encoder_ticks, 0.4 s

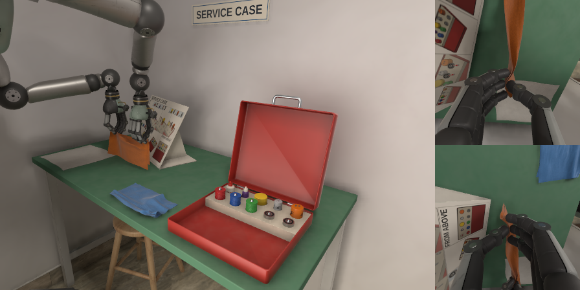R joints 79 17 -111 81 -65 -6 -29, 520 -88 145, -1 0 -100, -100 -4 1, 0, tips 0 -6 143, 23 6 145, 0 11 147, -23 6 145. L joints 11 -8 -8 92 -29 -104 39, 508 96 147, 1 1 -100, -100 -4 -1, 0, tips 0 7 143, 23 -6 145, 0 -11 147, -23 -5 145. Torso joints 924. Base. Camera -116 -1008 481, 74 60 -31, 64 -77 2
2942,2244,789,2965,1309,1975,1722,0,0,-6,143,23,6,145,0,11,147,-23,6,145,2170,1956,1959,3091,1719,861,2496,0,0,7,143,23,-6,145,0,-11,147,-23,-5,145,924,0,0,2048

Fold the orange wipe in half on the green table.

2926,2252,784,2987,1319,1952,1734,0,0,-3,141,23,5,145,0,6,145,-23,6,145,2142,1966,1948,3105,1718,877,2505,0,0,3,142,23,-6,145,0,-5,145,-23,-6,145,924,0,0,2048
